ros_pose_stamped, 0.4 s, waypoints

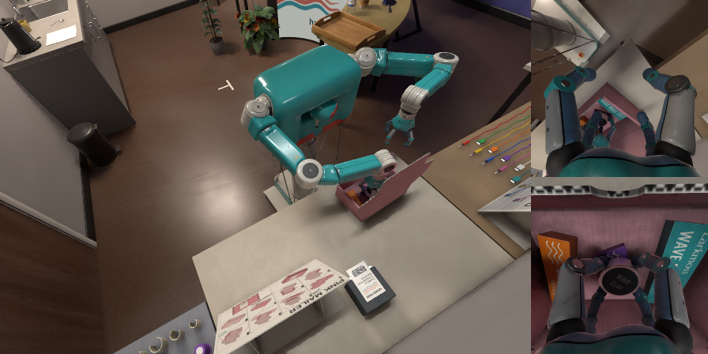R 447 38 31, 0 0 -100, 71 70 0, 47, tips 0 -29 123, 30 0 122, 0 32 123, -31 0 122. L 352 233 166, 1 0 -100, -1 100 0, 84, tips 0 49 123, 49 0 123, 0 -49 123, -49 0 123. Base. Camera 765 -564 1035, -53 21 -82, 51 85 -11
right_pose: {position: {x: 0.4473, y: 0.0381, z: 0.0309}, orientation: {x: -0.387, y: -0.922, z: -0.001, w: 0.002}}
right_gripper: {position: 0.0472}
right_thumb: {thumb_x: 0.0000, thumb_y: -0.0287, thumb_z: 0.1228}
right_index: {index_x: 0.0300, index_y: 0.0000, index_z: 0.1225}
right_middle: {middle_x: 0.0000, middle_y: 0.0320, middle_z: 0.1226}
right_ring: {ring_x: -0.0308, ring_y: 0.0000, ring_z: 0.1222}
left_pose: {position: {x: 0.3525, y: 0.2328, z: 0.1659}, orientation: {x: -0.005, y: 1.000, z: -0.002, w: 0.004}}
left_gripper: {position: 0.0844}
left_thumb: {thumb_x: 0.0000, thumb_y: 0.0489, thumb_z: 0.1230}
left_index: {index_x: 0.0487, index_y: 0.0000, index_z: 0.1226}
left_middle: {middle_x: 0.0000, middle_y: -0.0489, middle_z: 0.1227}
left_ring: {ring_x: -0.0488, ring_y: 0.0000, ring_z: 0.1233}
base: {forward: 0.0000, left: 0.0000, turn_left: 0.000}

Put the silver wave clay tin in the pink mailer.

right_pose: {position: {x: 0.4474, y: 0.0380, z: 0.0308}, orientation: {x: -0.390, y: -0.921, z: -0.004, w: 0.001}}
right_gripper: {position: 0.0594}
right_thumb: {thumb_x: 0.0000, thumb_y: -0.0364, thumb_z: 0.1231}
right_index: {index_x: 0.0363, index_y: 0.0000, index_z: 0.1229}
right_middle: {middle_x: 0.0000, middle_y: 0.0385, middle_z: 0.1228}
right_ring: {ring_x: -0.0376, ring_y: 0.0000, ring_z: 0.1227}
left_pose: {position: {x: 0.3519, y: 0.2330, z: 0.1654}, orientation: {x: -0.009, y: 1.000, z: -0.003, w: 0.003}}
left_gripper: {position: 0.0842}
left_index: {index_x: 0.0487, index_y: 0.0000, index_z: 0.1225}
left_middle: {middle_x: 0.0000, middle_y: -0.0486, middle_z: 0.1227}
left_ring: {ring_x: -0.0488, ring_y: 0.0000, ring_z: 0.1232}
base: {forward: -0.0006, left: 0.0000, turn_left: 0.000}
